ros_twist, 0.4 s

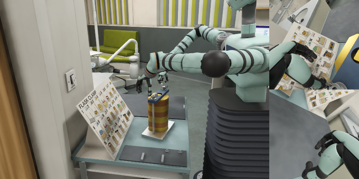R 441 -359 880, 0 0 -100, 77 64 0, 21, tips 13 16 91, 14 63 91, 6 36 63. L 554 137 1005, 0 0 -100, -75 66 0, 53, tips 9 -4 104, 18 -70 105, 4 -70 105. Base. Camera 500 1138 1396, 10 -93 -35, -100 -9 -4

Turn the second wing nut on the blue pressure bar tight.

right_twist: {linear: {x: 0.000, y: -0.002, z: -0.001}, angular: {x: 0.00, y: 0.00, z: 0.00}}
right_gripper: {position: 0.022}
right_thumb: {thumb_x: 0.000, thumb_y: 0.000, thumb_z: 0.000}
right_index: {index_x: 0.000, index_y: 0.000, index_z: 0.000}
right_middle: {middle_x: 0.000, middle_y: 0.000, middle_z: 0.000}
left_twist: {linear: {x: -0.079, y: 0.003, z: 0.000}, angular: {x: 0.01, y: 0.01, z: 0.37}}
left_gripper: {position: 0.046}
left_thumb: {thumb_x: 0.003, thumb_y: -0.007, thumb_z: -0.001}
left_index: {index_x: 0.000, index_y: 0.000, index_z: 0.000}
left_middle: {middle_x: 0.000, middle_y: 0.000, middle_z: 0.000}
cmd_vel: {linear: {x: 0.000, y: 0.000}, angular: {z: 0.000}}
